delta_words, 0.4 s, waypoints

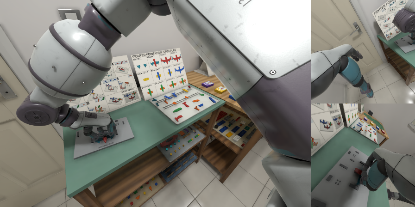R -226 424 335, 0 100 0, 90 0 43, 0, tips 24 50 132, 28 66 134, 9 55 80. L -489 204 23, 0 100 0, 55 0 -83, 119, tips 22 14 152, 30 -130 154, 6 -130 154. Base. Head -34 36. Camera 447, 0 58 81, 100 0 0

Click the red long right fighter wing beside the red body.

R right 13 up 36 away 7 tipaway 0t500495501i499506501m500499511 L up 1 B500500500 E501500
